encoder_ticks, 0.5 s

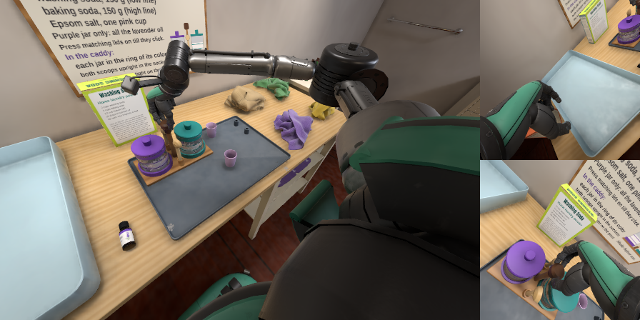R joints 104 55 -97 102 68 -60 46, 582 -196 166, -2 0 -100, 99 15 -2, 28, tips 14 25 125, 24 67 125, 6 68 125, -10 43 56, -22 42 51. L joints -6 75 46 120 89 -89 7, 406 386 298, -1 -1 -100, -97 26 1, 29, tips 15 -17 124, 15 -78 125, 6 -44 74, -10 -40 66, -22 -39 59. Torso joints 243. Base. Head -42 42. Camera 116 -55 494, 46 -50 -73, -66 -74 8
3226,2672,939,3205,2824,1368,2566,28,14,25,125,24,67,125,6,68,125,-10,43,56,-22,42,51,1980,2907,2572,3412,3061,1040,2130,29,15,-17,124,15,-78,125,6,-44,74,-10,-40,66,-22,-39,59,243,0,0,2048,1570,2527

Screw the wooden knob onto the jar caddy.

3203,2487,960,3115,2704,958,3223,13,16,42,120,22,57,123,6,61,123,-10,44,56,-21,42,51,1980,2908,2571,3412,3062,1042,2131,29,15,-17,124,15,-78,125,6,-44,74,-10,-40,66,-22,-39,59,243,0,0,2048,1571,2527
